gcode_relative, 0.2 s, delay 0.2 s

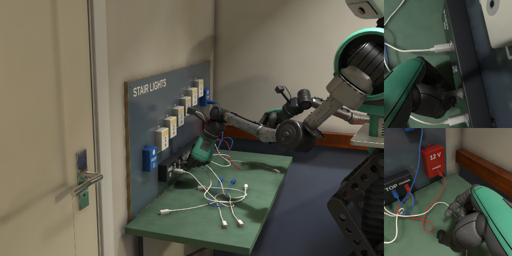R 453 -143 960, 43 41 -80, 70 -71 1, 14, tips 15 27 124, 16 68 125, 6 43 74, -10 40 66, -22 39 60. L 630 123 882, 65 -34 -68, 19 -79 58, 0, tips 15 -38 124, 16 -59 125, 7 -45 63, -11 -43 56, -22 -42 51. Base. Camera -159 1525 1389, 47 -85 -23, -87 -48 1

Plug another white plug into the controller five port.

T1 G91 G1 X0.0 Y0.0 Z0.0 A0.0 B0.0 C0.0 S14.0
T2 G91 G1 X-4.4 Y-0.2 Z-0.9
M100 (base) 0.4 -0.1 0.0
